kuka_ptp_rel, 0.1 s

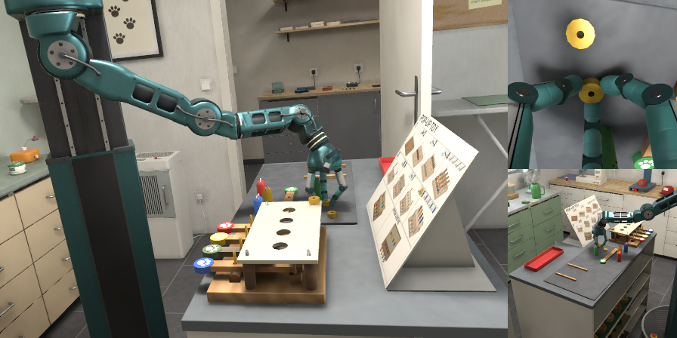R joints -86 52 37 -33 -65 -123, 175 590 38, 1 -1 -100, -81 -59 0, 20, tips 0 -20 152, 16 9 152, -14 8 152. Torso joints 678. Base. Camera 1151 66 466, -91 30 -28, 34 94 -10

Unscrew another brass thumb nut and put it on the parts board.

PTP_REL {A1 -0.12, A2 0.90, A3 -2.29, A4 -0.53, A5 0.83, A6 0.79}
GRIP(4.8)
SET_index({index_x -1.1, index_y -1.1, index_z 0.0})
SET_middle({middle_x 0.1, middle_y -1.0, middle_z 0.0})
